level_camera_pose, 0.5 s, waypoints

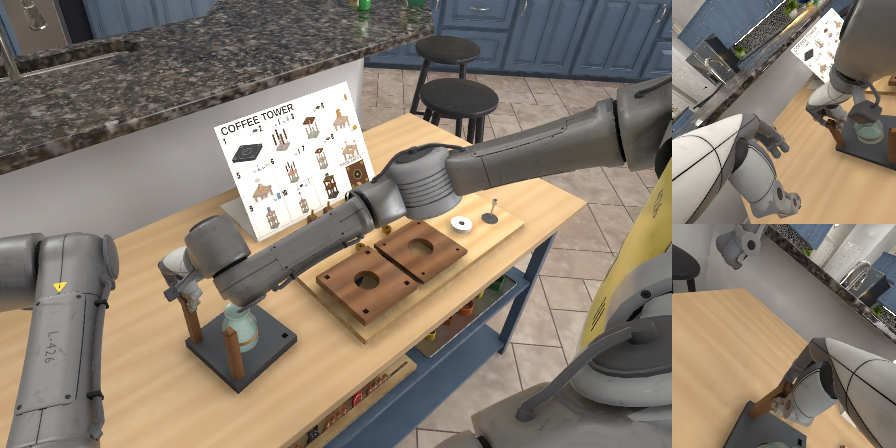R -260 695 582, -1 100 1, -75 -1 66, 4, tips 16 36 134, 17 65 135, 7 48 68, -11 46 60. L -346 573 449, 0 100 0, 28 0 -96, 60, tips 12 -13 134, 26 -89 135, 7 -89 135, -11 -44 71. Base. Camera 836, 2 65 76, 100 -2 0
R435674396499600501425499566004t500500500i500500500m500500500r500500500 L413643362500600500528500404060t500500500i500500500m500500500r500500500 B500500500

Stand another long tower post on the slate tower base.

R435674396499600500425499566005t500499500i500501500m500499500 Lt500501500i500499500
